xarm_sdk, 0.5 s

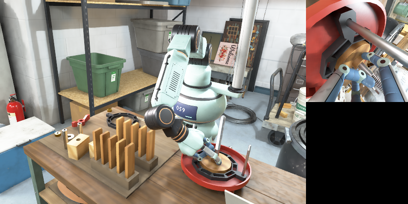R 474 322 71, -52 57 -64, -43 47 77, 36, tips 0 28 103, 22 8 149, -24 8 149. Base. Camera 1120 529 549, -74 -54 -39, -60 80 4
arm.set_servo_cartesian([474.4, 322.2, 71.3, 129.4, 0.1, -137.6])
arm.set_gripper_position(214)
arm.move_thumb(0.0, 28.2, 102.5)
arm.move_index(22.1, 8.3, 149.4)
arm.move_middle(-24.4, 8.1, 149.4)
base.move(0.0, 0.0, 0.0)

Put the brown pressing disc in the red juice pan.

arm.set_servo_cartesian([474.3, 322.2, 66.3, 129.7, 0.2, -137.6])
arm.set_gripper_position(125)
arm.move_thumb(0.0, 28.0, 102.2)
arm.move_index(21.7, 10.5, 148.2)
arm.move_middle(-23.5, 10.1, 148.5)
base.move(-0.1, 0.0, 0.0)
